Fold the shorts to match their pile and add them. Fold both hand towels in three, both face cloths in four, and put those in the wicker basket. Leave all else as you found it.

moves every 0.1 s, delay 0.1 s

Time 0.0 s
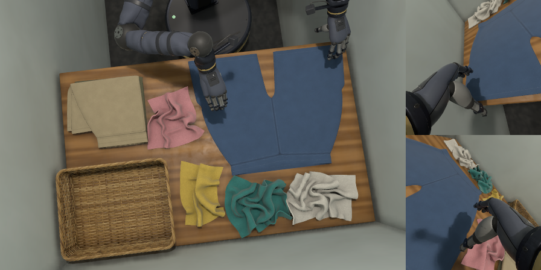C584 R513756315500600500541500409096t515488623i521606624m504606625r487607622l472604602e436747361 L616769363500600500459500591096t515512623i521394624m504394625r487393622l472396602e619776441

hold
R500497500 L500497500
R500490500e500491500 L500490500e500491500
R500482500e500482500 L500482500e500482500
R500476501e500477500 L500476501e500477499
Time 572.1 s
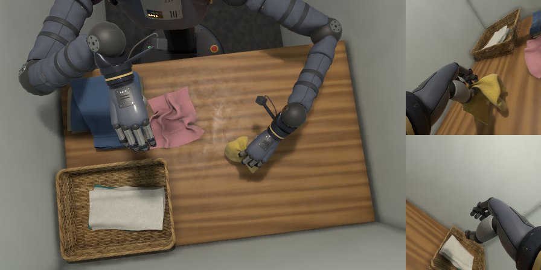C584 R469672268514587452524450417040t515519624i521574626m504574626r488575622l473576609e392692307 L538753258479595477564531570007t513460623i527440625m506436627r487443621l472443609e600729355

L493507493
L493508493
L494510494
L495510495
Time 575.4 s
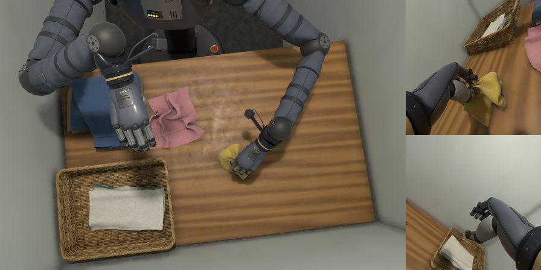C584 R469672268514587452524450417040t515519624i521574626m504574626r488575622l473576609e392692307 L533768253483597482565525572007t513460623i527440625m506436627r487443621l472443609e594736347

hold
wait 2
L499502499501500499500
L498503498
L496504497501500499500t508460476
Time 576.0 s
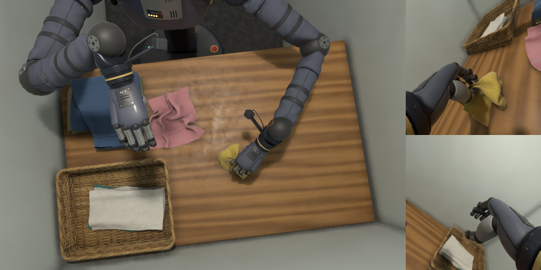C584 R469672268514587452524450417040t515519624i521574626m504574626r488575622l473576609e392692307 L533769252484597482565524572007t513460623i527440625m506436627r487443621l472443609e594736347

L495505496502499498500
L495506495502499498500
L495506495502500498500l501501500
L496506495502500498500m499517493
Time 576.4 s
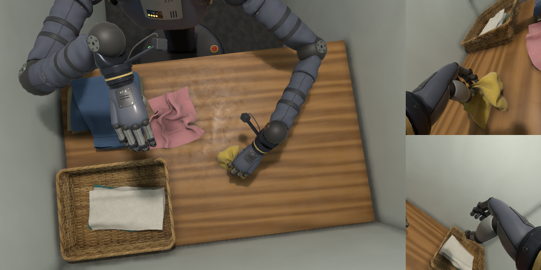C584 R469672268514587452524450417040t515519624i521574626m504574626r488575622l473576609e392692307 L531771251486598485565520573007t513460623i527440625m506436627r487443621l472443609e592737344

L496505495502500498500
L496506496502500498500
L495506495502500498500r501505498
L495506495502500498500i493523490
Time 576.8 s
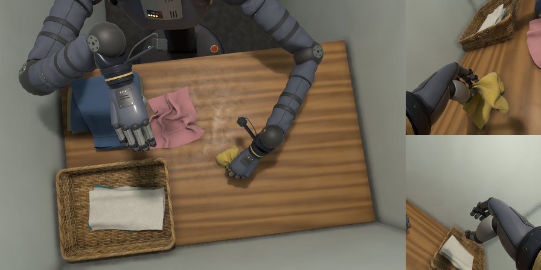C584 R469672268514587452524450417040t515519624i521574626m504574626r488575622l473576609e392691307 L530774249489599488566516573007t513460623i527441625m504437626r487444621l473444609e589738341

L496506495502500498500
L496506496
L496506496501500499500i502525489
L496506496501499499500t513459476m502516493l500501500
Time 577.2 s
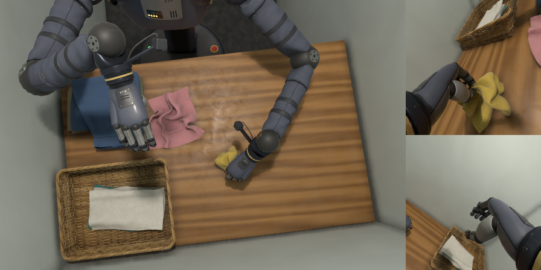C584 R469672268514587452524450417040t515519624i521574626m504574626r488575622l473576609e392691307 L528776247491599490567513574006t508460623i516440625m503438626r488444621l473444609e586740338

L495506495501499498500
L496506495502500498500
L496506496
L496506496501500499500
